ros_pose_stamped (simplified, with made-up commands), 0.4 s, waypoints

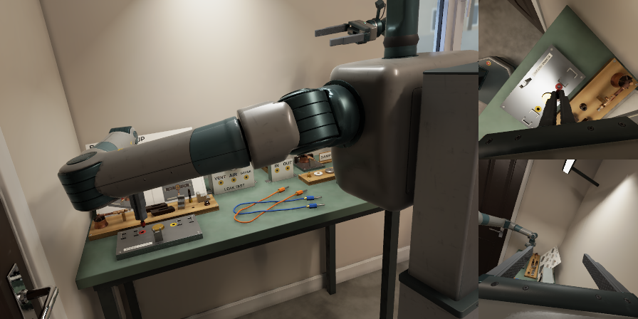R 549 -245 562, 34 94 -7, 91 -30 28, 128. L 577 516 77, 0 0 -100, 76 65 0, 8. Base. Camera -408 618 546, 85 -41 -32, -46 -88 -10
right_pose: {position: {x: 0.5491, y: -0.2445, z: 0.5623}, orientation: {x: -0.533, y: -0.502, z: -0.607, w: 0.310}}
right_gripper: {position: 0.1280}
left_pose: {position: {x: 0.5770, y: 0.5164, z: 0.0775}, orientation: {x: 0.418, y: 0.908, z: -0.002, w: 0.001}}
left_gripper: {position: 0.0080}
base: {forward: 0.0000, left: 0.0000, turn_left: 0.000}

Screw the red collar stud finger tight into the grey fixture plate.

left_pose: {position: {x: 0.5745, y: 0.5245, z: 0.0775}, orientation: {x: 0.403, y: 0.915, z: 0.001, w: 0.000}}
left_gripper: {position: 0.0003}
base: {forward: 0.0001, left: 0.0000, turn_left: 0.000}
